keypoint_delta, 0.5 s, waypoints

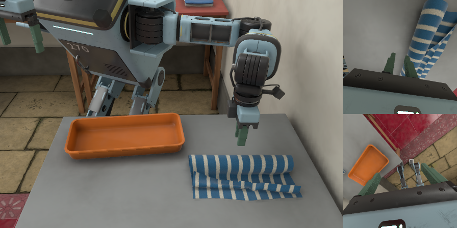R -395 325 766, 0 100 0, -90 0 43, 110. L 189 543 639, 1 100 0, -1 0 -100, 25. Base. Camera 616, 0 59 81, 100 0 0

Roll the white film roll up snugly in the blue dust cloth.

R500500500 L501520466498500498498500498 B499500500
